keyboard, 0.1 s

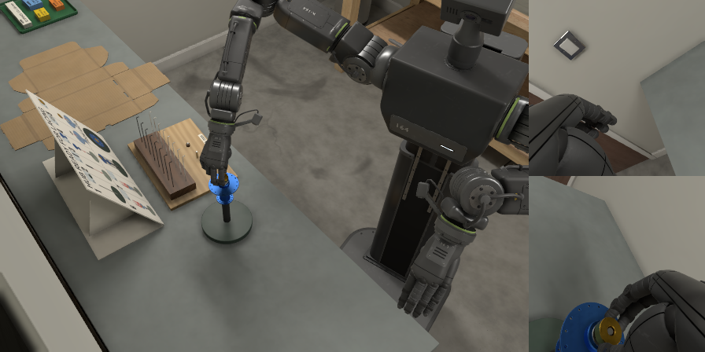R -99 959 819, 0 100 1, -27 1 -96, 17, tips 12 25 104, 20 56 105, 5 54 104, -8 34 52, -17 33 47. L 272 807 441, 0 100 0, 59 0 80, 81, tips 13 10 103, 18 -89 104, 3 -90 105, -11 -90 102, -24 -88 86. Base. Camera 1155, 0 76 65, 100 0 0

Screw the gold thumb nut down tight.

R> s1 e9 x15 ring 0 0 -1 little 0 0 -1 L> s1
